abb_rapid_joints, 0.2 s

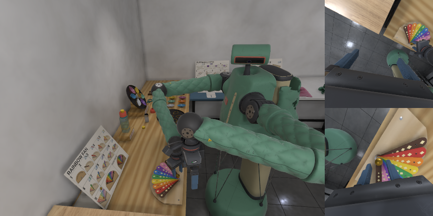R joints 92 -4 -102 96 -89 78 156, 569 330 78, 0 -1 -100, 83 55 0, 42. L joints 9 99 9 113 105 -103 25, 556 616 382, 0 0 -100, 0 -100 0, 110. Torso joints 610. Base. Camera 668 1114 934, -5 -88 -47, -99 9 -7
T_ROB_R: MoveAbsJ [92.5,-4.5,-101.6,95.6,-89.1,78.1,156.3], vmax, fine, tool0;
T_ROB_R: g_MoveTo 41.8;
T_ROB_L: MoveAbsJ [9.4,98.7,9.1,112.8,105.0,-103.3,24.6], vmax, fine, tool0;
T_ROB_L: g_MoveTo 110.0;
Set_torso [610.1];
Set_base [0.0,0.0,0.0];

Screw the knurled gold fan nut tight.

T_ROB_R: MoveAbsJ [94.4,-3.7,-99.1,96.9,-87.1,79.7,149.1], vmax, fine, tool0;
